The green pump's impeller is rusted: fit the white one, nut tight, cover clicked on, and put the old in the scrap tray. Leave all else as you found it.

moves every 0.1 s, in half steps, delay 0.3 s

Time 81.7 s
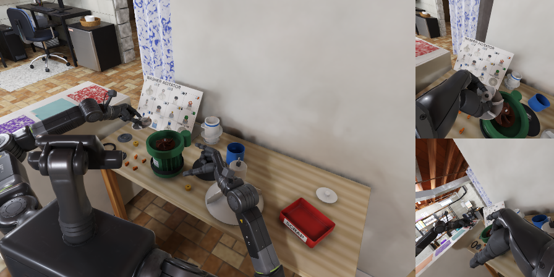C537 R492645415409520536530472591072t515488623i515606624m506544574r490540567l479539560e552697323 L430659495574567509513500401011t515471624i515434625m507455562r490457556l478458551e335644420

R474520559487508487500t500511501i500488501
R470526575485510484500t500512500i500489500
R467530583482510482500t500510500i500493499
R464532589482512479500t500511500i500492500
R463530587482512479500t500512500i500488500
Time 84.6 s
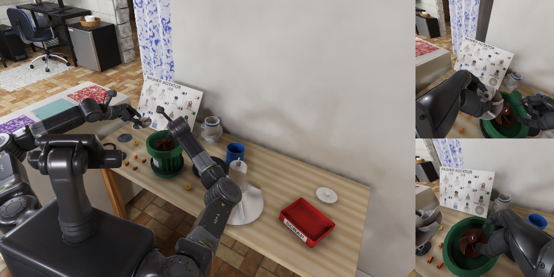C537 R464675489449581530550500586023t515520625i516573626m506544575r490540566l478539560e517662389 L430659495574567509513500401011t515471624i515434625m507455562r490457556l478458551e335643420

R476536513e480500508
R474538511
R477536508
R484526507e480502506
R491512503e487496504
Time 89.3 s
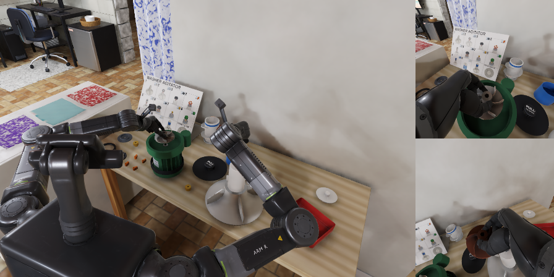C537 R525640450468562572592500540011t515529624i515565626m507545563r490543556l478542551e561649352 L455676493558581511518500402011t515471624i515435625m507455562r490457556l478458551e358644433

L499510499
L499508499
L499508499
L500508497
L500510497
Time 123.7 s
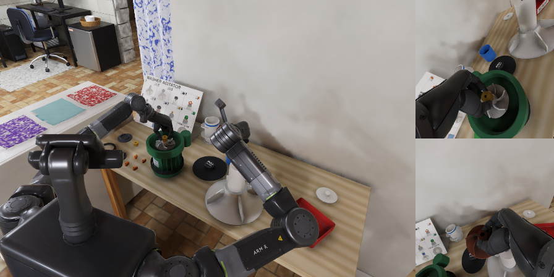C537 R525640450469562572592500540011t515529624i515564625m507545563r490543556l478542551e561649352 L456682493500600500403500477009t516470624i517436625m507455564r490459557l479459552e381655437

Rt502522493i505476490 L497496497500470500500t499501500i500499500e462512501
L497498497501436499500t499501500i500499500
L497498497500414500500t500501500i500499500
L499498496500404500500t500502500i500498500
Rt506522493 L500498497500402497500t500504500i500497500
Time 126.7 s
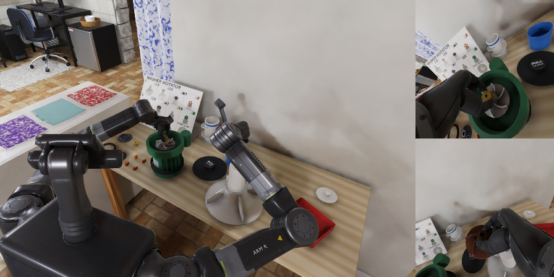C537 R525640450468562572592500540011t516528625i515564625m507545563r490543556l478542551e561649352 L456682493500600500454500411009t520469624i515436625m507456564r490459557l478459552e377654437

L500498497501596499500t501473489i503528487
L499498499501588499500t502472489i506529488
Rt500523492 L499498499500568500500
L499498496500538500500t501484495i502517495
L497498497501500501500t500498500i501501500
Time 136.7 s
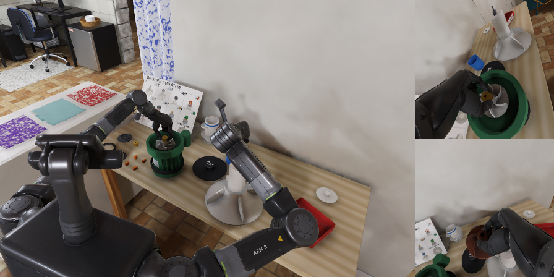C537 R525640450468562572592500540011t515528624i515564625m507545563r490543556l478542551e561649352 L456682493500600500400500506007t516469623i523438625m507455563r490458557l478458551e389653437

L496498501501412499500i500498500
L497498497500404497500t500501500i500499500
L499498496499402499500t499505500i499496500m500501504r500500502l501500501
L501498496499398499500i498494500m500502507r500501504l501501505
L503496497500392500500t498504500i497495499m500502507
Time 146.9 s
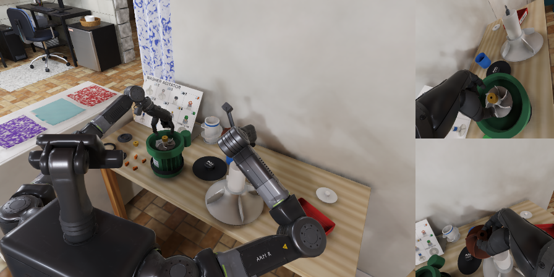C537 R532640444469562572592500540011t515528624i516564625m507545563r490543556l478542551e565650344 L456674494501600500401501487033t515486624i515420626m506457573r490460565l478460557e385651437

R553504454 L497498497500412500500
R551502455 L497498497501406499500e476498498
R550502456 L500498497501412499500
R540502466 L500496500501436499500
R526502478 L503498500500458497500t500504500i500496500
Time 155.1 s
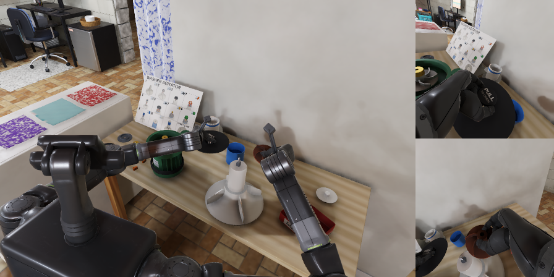C537 R558644424468562572592500540011t517528624i516564625m507545563r490543556l478542551e570651312 L508678492564564542555501416028t515483624i513423625m506456563r490458557l478459551e416661430

L394486504500514500500e387512522
L394496501499512499500e385514512
L393498499499512499500e383512504
L393498499500512500500e385510495
L390498502500512500500e384508488
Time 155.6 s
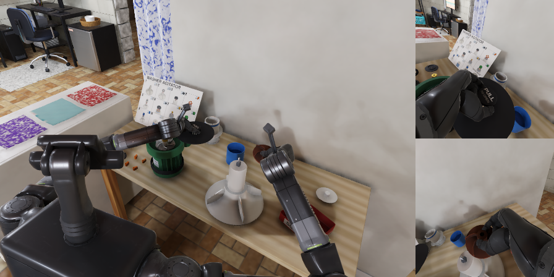C537 R557644424468562572592500540011t516528624i516564625m507545563r490543556l478542551e570651312 L488668493567564537548501412029t514483624i513423625m506455562r490458556l478458551e396658436

L400504501500512500500e394506481
L414514501500510500500e412508477
L436524501500508500500e434510478
L466532500
L487530499
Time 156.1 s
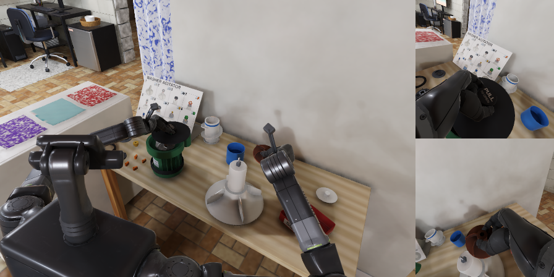C537 R557644424468562572592500540011t516528624i516564625m507545563r490543556l478542551e570651311 L461669493571564530538501408029t514483624i513423625m506455562r490458556l478458551e366660434

L499514499
hold
hold
hold
L499502499
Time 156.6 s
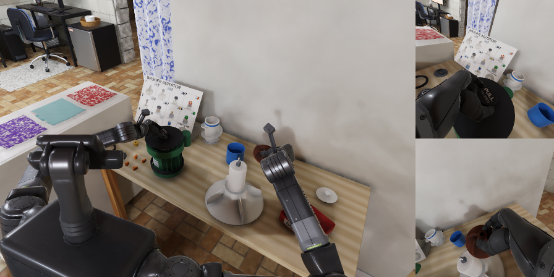C537 R557644424468562572592500540011t516528624i516564625m507545563r490543556l478542551e570650312 L455675493571564528536501407029t514483624i513423625m506455562r490458556l478458551e357663431

L500506500
L500510500
L499512499
L499512499
Rt501524492 L499512499
L499514499
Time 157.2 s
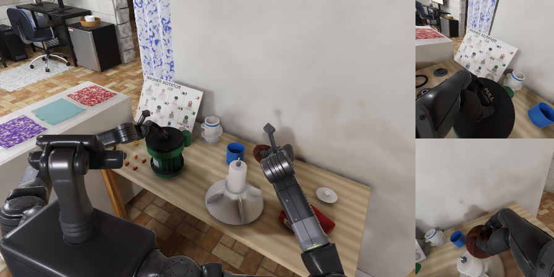C537 R557644424468562572592500540011t516528624i516564625m507545563r490543556l478542551e570650312 L455677493571564528536501407029t514483624i513423625m506455562r490458556l478458551e357664431

L497516497
L497518500
L497526500
L497532500
L499536501t501458485i507543484r500499500
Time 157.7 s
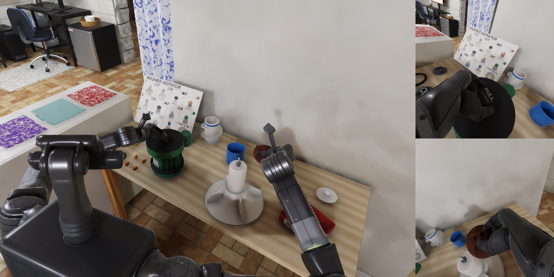C537 R557644424468562572592500540011t515529624i516564625m507545563r490543556l478542551e570650312 L456680493572564528536501407029t515483624i514423625m506455562r490458556l478458551e357666430

Lt502458485
hold
L500520503
L501508501
L501500501e504488504
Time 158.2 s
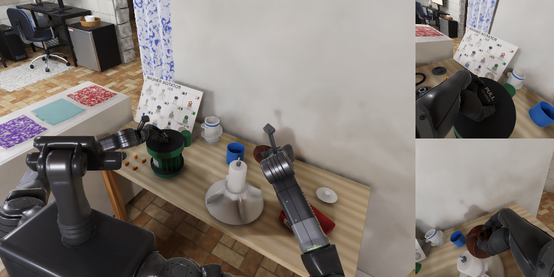C537 R557644423468562572592500540011t515529624i516564625m507545563r490543556l478542551e570651312 L455681493573562529536502407029t518483624i515423625m506455562r490457556l478458551e356667429

L499494501
L499492501
L499490501
L497490500t506458485i507542484
hold
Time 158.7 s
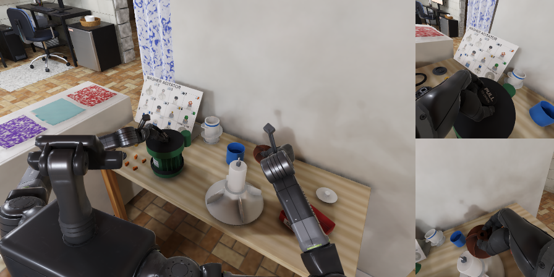C537 R557644424468562572592500540011t515529624i516564625m507545563r490543556l478542551e570650312 L455680493572564528536501407029t515483624i514423625m506455562r490457556l478458550e357665430

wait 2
L499492501
L499496501t504467491i504533490
Lt501488498i501512498
Lt500501500i500499500
Li501498500
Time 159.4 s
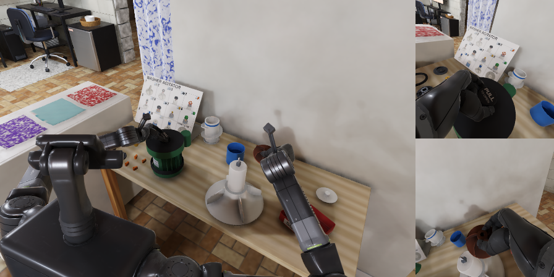C537 R557644424468562572592500540011t515529624i516564625m507545563r490543556l478542551e570650311 L455680493571565528536500407029t515483624i515423625m506455562r490457556l478458550e357665430

Lt501501500i501498500
Rt504524492 Lt501501500i501498500
Lt501505499i500495500m500501502r500501501l500501501
Lt501509499i500492500m500501506r500501502l501503503
Lt500506500i500494500r500502506l500501504
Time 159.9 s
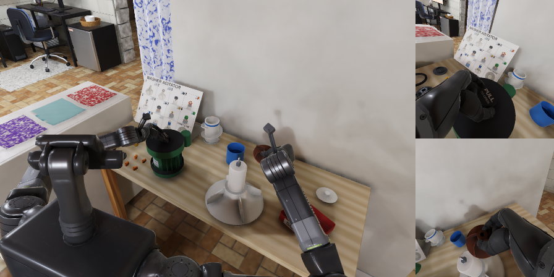C537 R557644424468562572592500540011t515529624i516564625m507545563r490543556l478542551e570650311 L455680493571564528536501407034t514487624i515421625m506455562r490457556l478458550e357665430

Lt500502500i500499500m500500506r500501504l500501503
R500498497 L496496496t500500501i500499500m500500506l500501505
R511512494499500499500 L487484493r500500502
R526528492496500499500 L476470490m500500503l501500504
R541546490494500497500 L462452484r500500502
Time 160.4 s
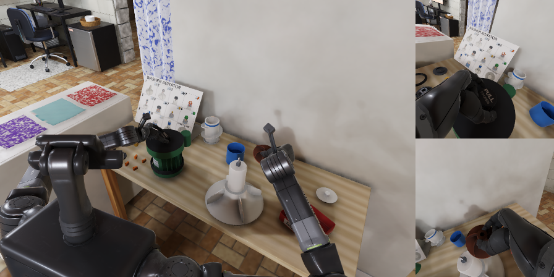C537 R557644424468562572592500540011t516529624i516564625m507545563r490543556l478542551e570650311 L455680493571564528536501407044t515494624i515414625m506456569r490459561l478460554e357665430

R552560488492500497500 L452438480r500500502
R562570486490500496500 L446428480r500500502
R567574485489502494500 L446424480r500500502e458460486
R567576485489502494500 L451428481e462460487
R567574485490500496500 L456436484r500501501
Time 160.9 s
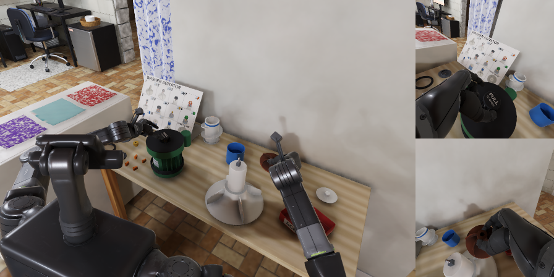C537 R566653422469565569592501540011t516529624i516564625m507545563r490543556l478542551e570651306 L448671490571564528536501407045t515494625i515413625m506456574r490459564l479461559e351661429

R565574486490500496500 L468452487
R565574486492502494500 L477464491
R564576485489502494500 L489480494
R564574485489500494500
R562576486490500496500
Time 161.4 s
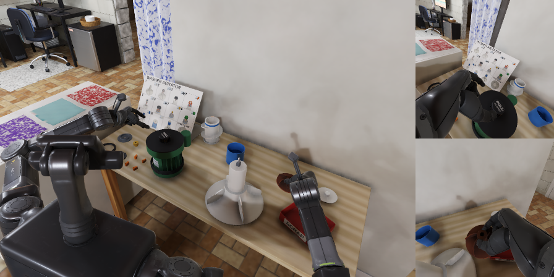C537 R584674418472573562592501540011t516529624i516564625m507545563r490543556l478542551e569652300 L437654486571564528536501407045t515494625i515413625m506456574r490460566l479461560e342653425

R558578488490502496500
R542578489493502496500
R527572493
R511558494499500499500
R503540497e500506508
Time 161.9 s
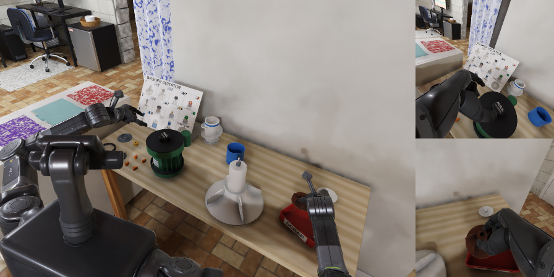C537 R601696415476580555592501539011t516529624i516564625m507545563r490543556l478542551e569656302 L436652486571564528536501407045t515494625i515413625m506456574r490460566l479461560e341652425

R499518499
hold
hold
hold
hold
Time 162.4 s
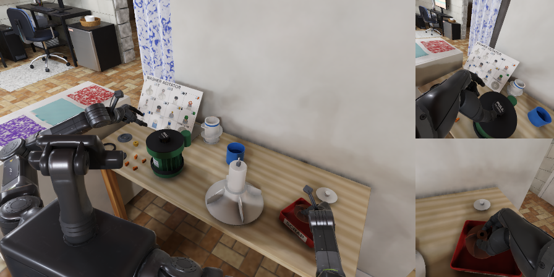C537 R605710414476581554592500540011t516529624i516564625m507545563r490543556l478542551e569659304 L436652486571564528536501407045t515494625i515413625m506456574r490460566l479461560e341652425

hold
R499494499
R500494500
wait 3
R497512503
R497530506
R497544508t502524492
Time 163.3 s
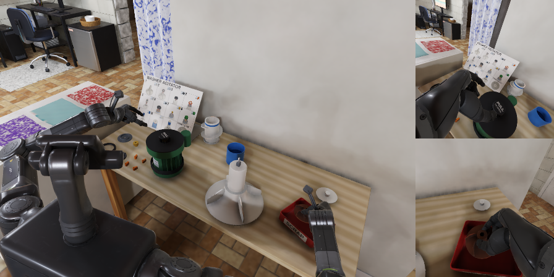C537 R605710414477581554592500539011t516529624i516564625m507545563r490543556l478542551e569659304 L436652486571564528536501407045t515494625i515413625m506456574r490460566l479461560e341652425

R497542508
R497534506
R497522503
R499516499
R499514499
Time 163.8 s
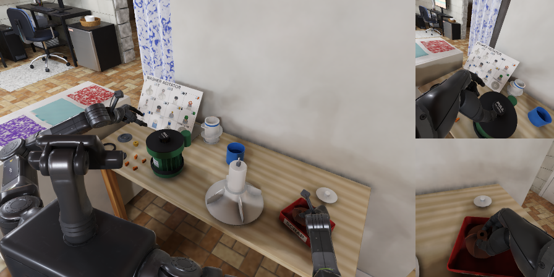C537 R605718416476581554592501539011t516529624i516564625m507545563r490543556l478542551e568663307 L436652486571564528536501407045t515494625i515413625m506456574r490460566l479461560e341652425

R499506499
hold
hold
R499498499
hold
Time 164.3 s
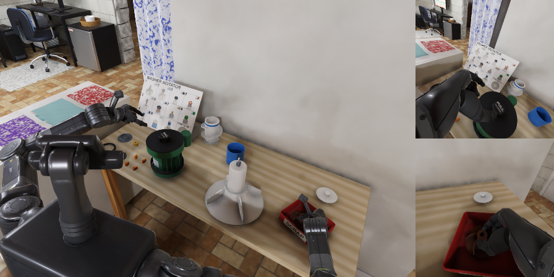C537 R605723416477581554592500539011t516529624i516564625m507545563r490543556l478542551e568665309 L436652486571564528536501407045t515494625i515413625m506456574r490460566l479461560e341652425

R499500499
hold
hold
R499500499t502518495i502483495
Rt501506499i501494499
Rt500499500i500501500
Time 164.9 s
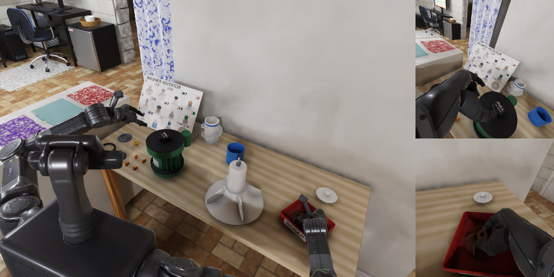C537 R605724416477581554592500539011t515528624i516564625m507545563r490543556l478542551e568665309 L436652486571564528536501407045t515494625i515413625m506456574r490460566l479461560e341652425

R497500500t500499500i500501500
Rt500499500i500502500
Rt500498500i500502500
Rt500495500i500506500m500499502r500499501l500499501
Rt500494499i499507499m500499505r500497503l501497503
Rt500496499i499507499m500498507r500498506l500499504
Rt500499500i499502500m500499507l500499503
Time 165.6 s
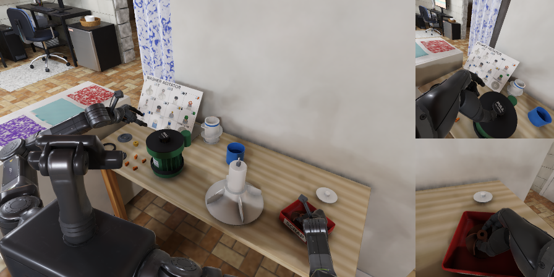C537 R605724416477581554592500539018t515524625i516569626m507545563r490542556l478542551e568665309 L436652486571564528536501407045t515494625i515413625m506456574r490460566l479461560e341652425

R500492497t500497500i500502500m500500506r500500503l501499505
R501476490i500502500r500500502
R504454482r500500502l501500504
R511430472r500500502l500500502
R514412463503500500500r500500502
